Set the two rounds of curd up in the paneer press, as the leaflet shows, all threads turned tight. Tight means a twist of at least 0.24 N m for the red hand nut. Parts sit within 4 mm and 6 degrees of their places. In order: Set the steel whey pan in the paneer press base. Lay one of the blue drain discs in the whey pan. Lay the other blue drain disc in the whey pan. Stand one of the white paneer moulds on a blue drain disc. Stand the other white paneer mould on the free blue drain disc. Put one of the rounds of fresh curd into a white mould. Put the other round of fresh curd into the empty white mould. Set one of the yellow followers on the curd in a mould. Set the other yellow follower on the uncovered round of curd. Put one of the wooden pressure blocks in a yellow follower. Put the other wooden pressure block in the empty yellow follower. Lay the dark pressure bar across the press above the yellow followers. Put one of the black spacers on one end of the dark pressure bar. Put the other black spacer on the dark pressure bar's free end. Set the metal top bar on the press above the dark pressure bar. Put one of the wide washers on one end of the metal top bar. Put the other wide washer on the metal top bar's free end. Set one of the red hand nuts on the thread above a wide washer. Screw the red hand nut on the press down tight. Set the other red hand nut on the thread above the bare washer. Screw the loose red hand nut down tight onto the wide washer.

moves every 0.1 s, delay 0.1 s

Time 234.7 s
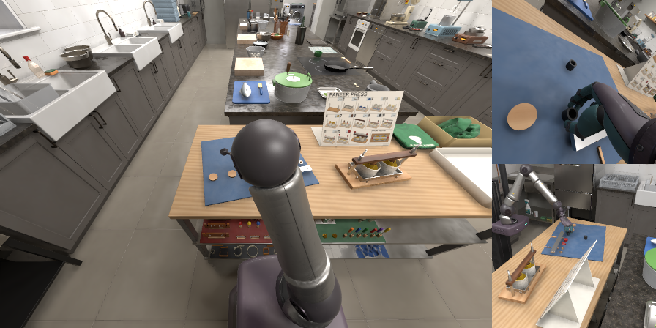C548 R504658380500600500538500593023t515524624i524563625m506562626r490540566l479539560e506544291 E500548

R501498499t502516496i499491498m499494498r500500497
R501494499i498491497m499494497r500500497l501501497
R503487499t502517495i498489496m500492497r500500497
R512475499r500500497l500500498
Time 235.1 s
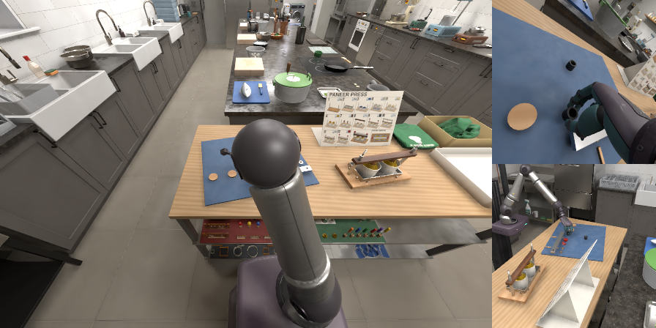C548 R504658380500600500538500593020t514527624i524562626m506562625r490540562l479539556e506543291 E500548

R524466498t503518495r500500497l500500498
R540462497l500500498
R553464496t503519495i498489497m499493497r500501498l500501498
R561467496l500501498
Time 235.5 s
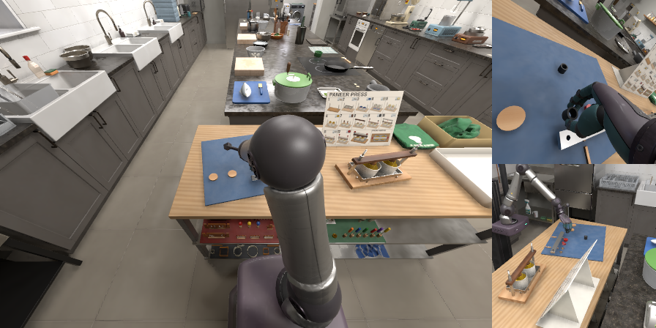C548 R509649379499600500538500593020t514527624i524561626m507562625r491540559l479540554e514539287 E500548

R565470496t504520494r499501498
R567472496i497488496m500492497l500501499
R568472496r499501499l500501499
R568472496t503520494i497487495r500502499
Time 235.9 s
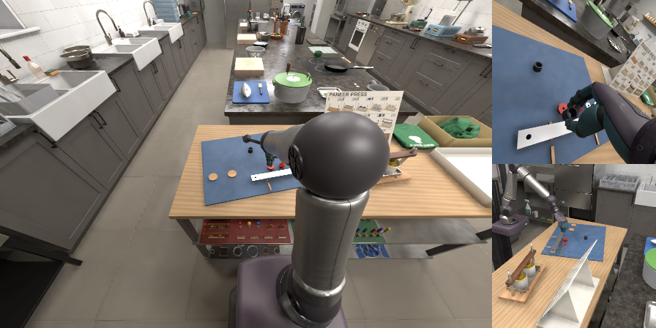C548 R529639379499600500538500593019t515527624i524562626m506562625r490541557l478541552e526535281 E500548

R568472496t503521494
R568472496
R568472496t503522493i498486495
R568472496
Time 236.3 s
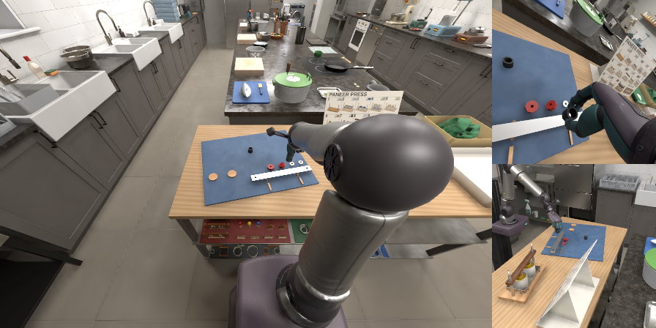C548 R550631378499600500538500593020t515527624i524562626m506562625r490543556l478542551e534533276 E500548

R567472496
R567472495
R567472495
R568472495
